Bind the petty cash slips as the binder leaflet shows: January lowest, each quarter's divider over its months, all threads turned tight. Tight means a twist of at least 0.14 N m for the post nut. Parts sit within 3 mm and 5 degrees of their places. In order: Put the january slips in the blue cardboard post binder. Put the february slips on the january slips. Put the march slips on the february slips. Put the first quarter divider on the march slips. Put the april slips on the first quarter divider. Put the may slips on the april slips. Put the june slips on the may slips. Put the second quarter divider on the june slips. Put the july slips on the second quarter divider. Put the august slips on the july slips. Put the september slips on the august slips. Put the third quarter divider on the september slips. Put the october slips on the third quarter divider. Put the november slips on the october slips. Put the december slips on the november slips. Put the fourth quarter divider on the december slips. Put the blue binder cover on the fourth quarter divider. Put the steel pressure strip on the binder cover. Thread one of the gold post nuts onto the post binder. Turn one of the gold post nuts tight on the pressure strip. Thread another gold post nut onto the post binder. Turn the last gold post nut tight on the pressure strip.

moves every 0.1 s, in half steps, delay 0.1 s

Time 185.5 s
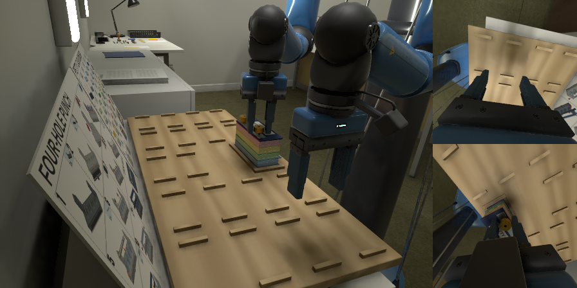C524 R524567419500600500401500487031e558524490 L538566355500600500406500467068e601525401

R500500500498386501500
R500500500498384501500
R500500500500384500500
R500500500500384500500
R500500500498384501500
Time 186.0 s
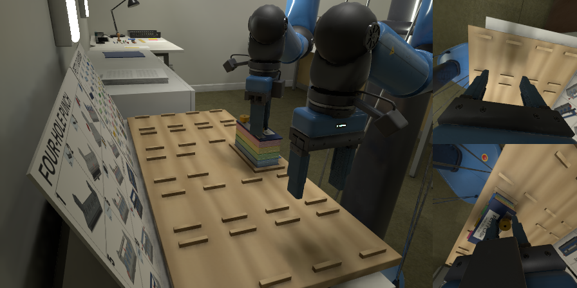C524 R524567419500600500467500406031e558524490 L538566355500600500406500467068e601525401

R500500500498384501500
R501498502500386500500
R501498502500388500500
R500500500500410500500
R500500500500438500500
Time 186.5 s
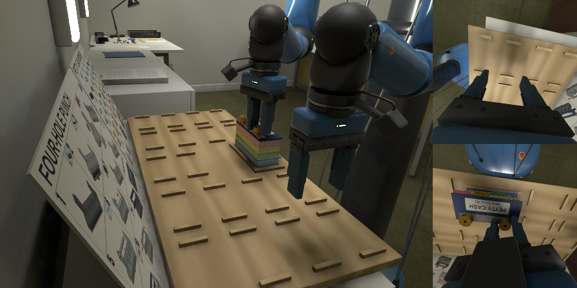C524 R524567419500600500567500426031e558524490 L538566355500600500406500467068e601525401

R500500500500466500500
hold
hold
R500500500500502500481
hold
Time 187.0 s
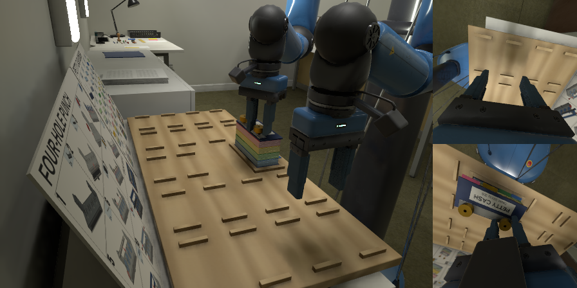C524 R524567419500600500581500442031e558524490 L538566355500600500406500467068e601525401

hold
hold
hold
hold
R500498500499502498500
R500498500500538500500
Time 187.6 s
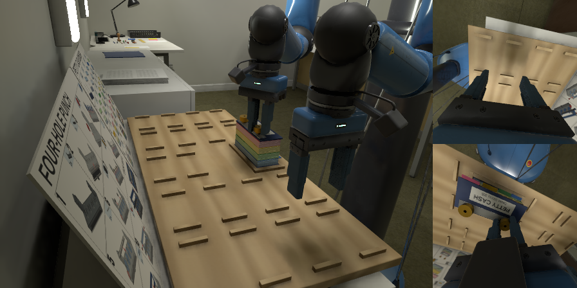C524 R524567419500600500581500441023e558524490 L538566355500600500406500467068e601525401

R500498500500586500500
R500498500500610500500
R500498500500614500500
R500498500500614500500
R500498500502616499500
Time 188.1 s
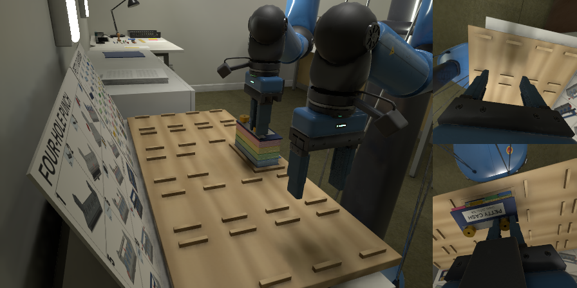C524 R524567419500600500518500402022e558524490 L538566355500600500406500467068e601525401

R500498500502616499500
R500498500500616500500
R501498502503614500500
R500498500502614499500
R500498500502616499500
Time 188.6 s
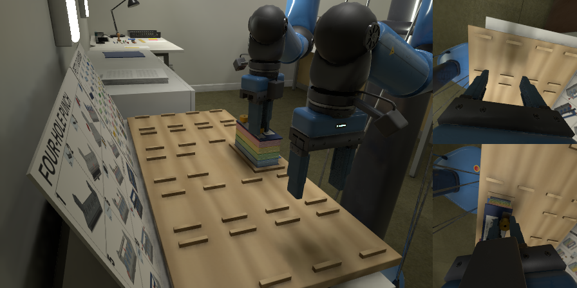C524 R524567419500600500420500440022e558524490 L538566355500600500406500467068e601525401

R501498502502616499500
R503498500500616500500
R503498500502616499500
R500498500502614499500
R500498500502614499500
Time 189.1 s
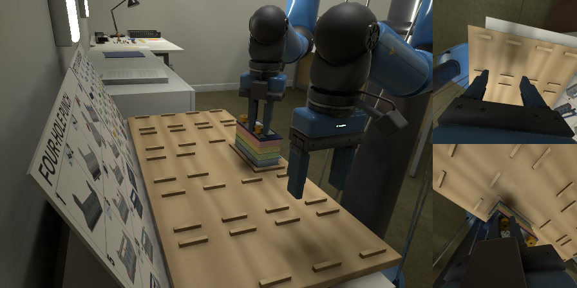C524 R524567419500600500411500545022e558524490 L538566355500600500406500467068e601525401

R500498500500616500500
R500498500500616500500
R500498500500616500500
R500498500500616500500
R500498500500616500500
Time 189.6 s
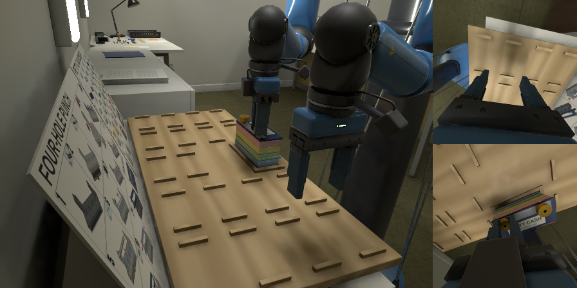C524 R524567419500600500489500599022e558524490 L538566355500600500406500467068e601525401

R500498500500616500500
R500498500500616500500
R500498500500614500500
R500498500500614500500
R500498500502614499500
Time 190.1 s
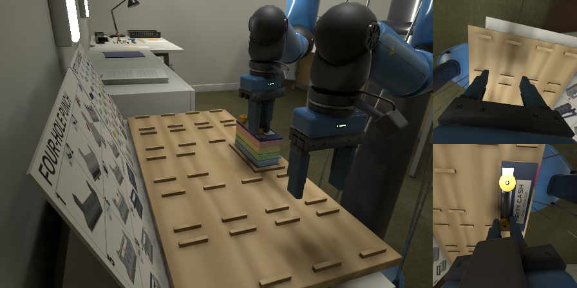C524 R524567419500600500590500544022e558524490 L538566355500600500406500467068e601525401

R500498500502590499500
R500498500500562500500
R501498502500534500500
hold
hold
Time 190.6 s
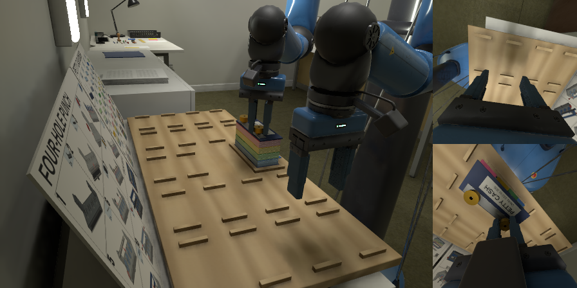C524 R524567419500600500596500473022e558524490 L538566355500600500406500467068e601525401

R500498500
hold
R500498500500500500510
R500498500500500500509
hold
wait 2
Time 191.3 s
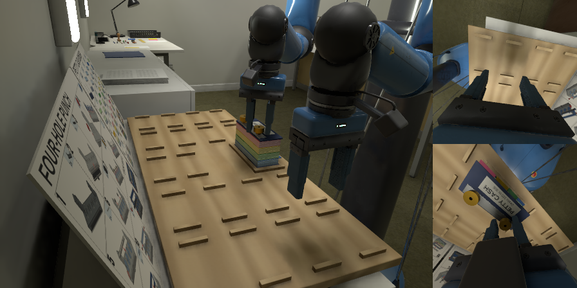C524 R524567419500600500596500473032e558524490 L538566355500600500406500467068e601525401

hold
R503500500500482500500
R503500500500440500500
R500500500500408500500
R500500500500396500500
R500500500500394500500
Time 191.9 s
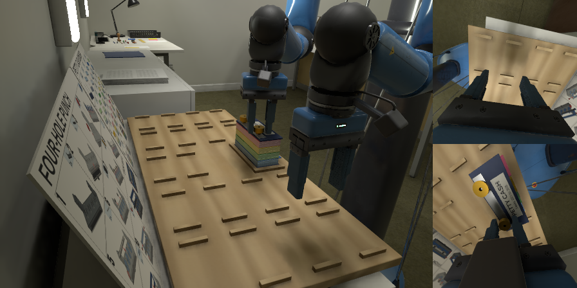C524 R524567419500600500599500513031e558524490 L538566355500600500406500467068e601525401

R500500500500392500500
R500500500500392500500
R500500500499394498500
R500500500499394498500
R500498500500394500500
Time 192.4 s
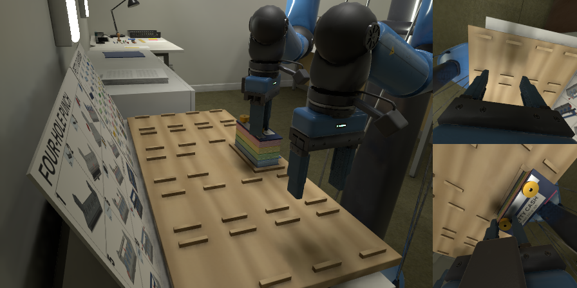C524 R524567419500600500540500592031e558524490 L538566355500600500406500467068e601525401

R500498500500394500500
R500500500500392500500
R500500500498392501500
R500500500498394501500
R501500502500394500500
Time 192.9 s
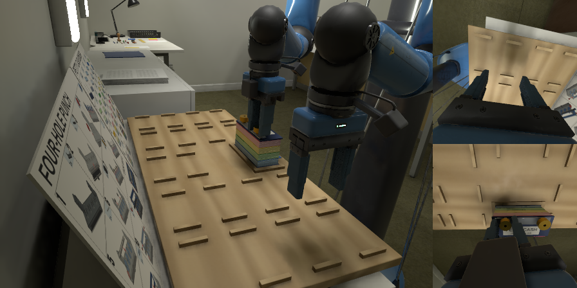C524 R524567419500600500442500582031e558524490 L538566355500600500406500467068e601525401

R501500502500394500500
R500498500500392500500
R500498500500392500500
R500500500500394500500
R500500500500394500500
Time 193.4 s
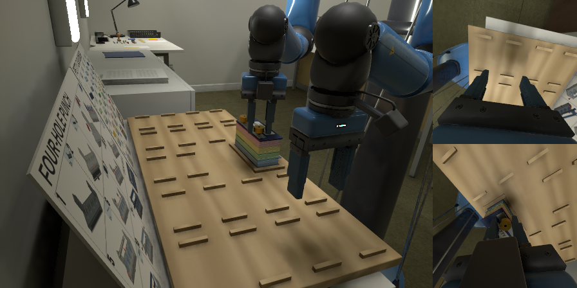C524 R524567419500600500400500503031e558524490 L538566355500600500406500467068e601525401

R500500500500394500500
R500500500500394500500
R500500500498394501500
R500498500498394501500
R500498500500402500500
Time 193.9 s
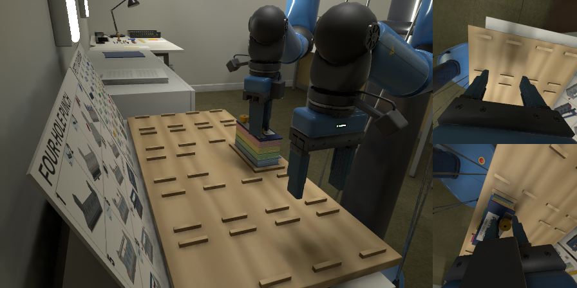C524 R524567419500600500454500411031e558524490 L538566355500600500406500467068e601525401

R500500500500426500500
R500500500500454500500
R500500500500480500500
hold
hold
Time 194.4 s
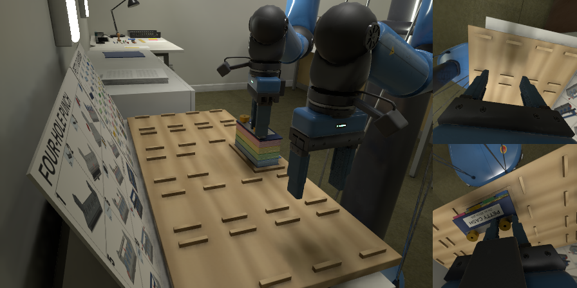C524 R524567419500600500512500401031e558524490 L538566355500600500406500467068e601525401

R501498502500500500480
hold
R500500500
hold
hold
hold
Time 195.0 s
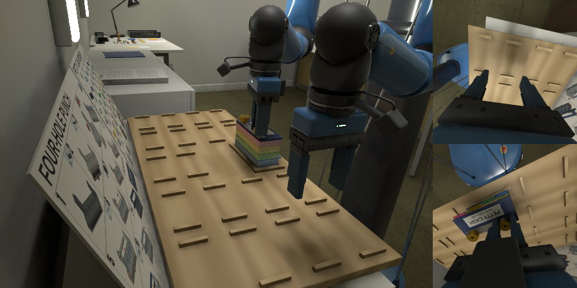C524 R524567419500600500512500401024e558524490 L538566355500600500406500467068e601525401

R500500500500504500500
R500500500500540500500
R500500500500584500500
R500500500500608500500
R500500500500612500500
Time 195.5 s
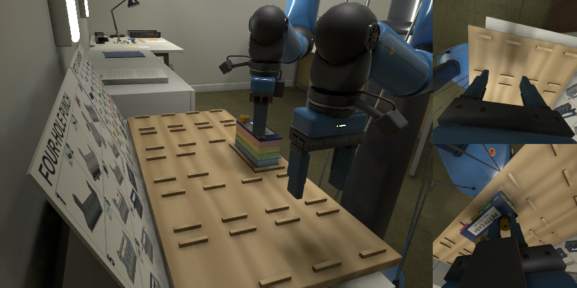C524 R524567419500600500470500405024e558524490 L538566355500600500406500467068e601525401

R500500500500612500500
R500500500500614500500
R500500500502614499500
R500500500502612499500
R501500502500612500500
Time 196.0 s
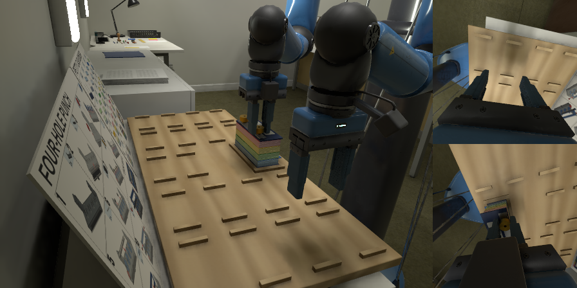C524 R524567419500600500402500483024e558524490 L538566355500600500406500467068e601525401

R501500502500614500500
R501500502502614499500
R501500502502612499500
R501500502500612500500
R501500502500614500500
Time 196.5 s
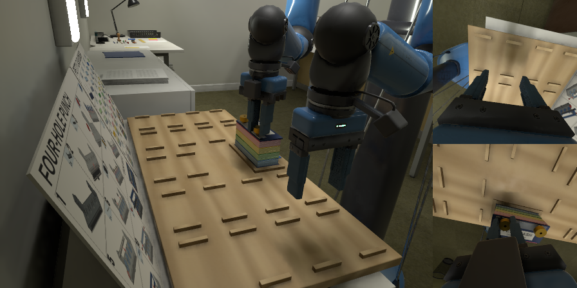C524 R524567419500600500439500579024e558524490 L538566355500600500406500467068e601525401

R501500502502614499500
R503500500502614499500
R503500500500614500500
R503500500500612500500
R500500500500614500500
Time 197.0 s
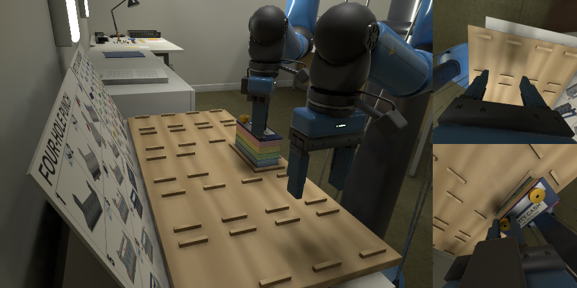C524 R524567419500600500541500591024e558524490 L538566355500600500406500467068e601525401

R500500500500612500500
R498500501500592500500
R498500501502564499500
R501500502502534499500
R501500502500512500500
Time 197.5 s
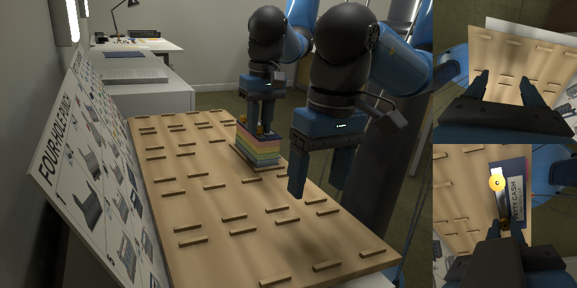C524 R524567419500600500594500535024e558524490 L538566355500600500406500466068e601525401

hold
hold
R501500502500540500500
R501500502500576500500
R503500500500572500500
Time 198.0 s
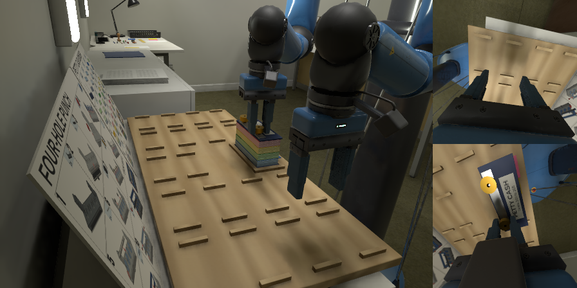C524 R524567419500600500599500510024e558524490 L538566355500600500406500467068e601525401

R502500499500550500500
R500500500502528499500
hold
R503498500500504500500
hold
